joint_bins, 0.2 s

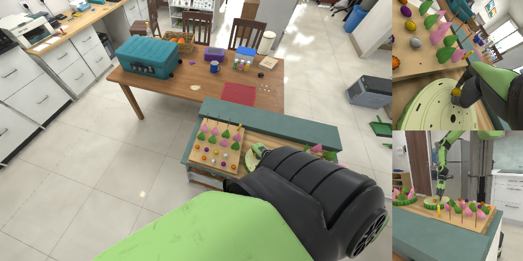R joints -35 44 79 -15 42, 238 -511 81, -4 -22 -97, 98 -20 0, 12, tips 15 29 124, 15 67 125, 7 45 63, -10 43 56. Torso joints 936. Base. Head -28 58. Camera 111 -33 896, 47 -25 -85, -47 -88 0

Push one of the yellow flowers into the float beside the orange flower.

131 125 125 127 126 0 128 128 128 128 128 128 128 128 128 128 128 128 128 128 128 128 128 128
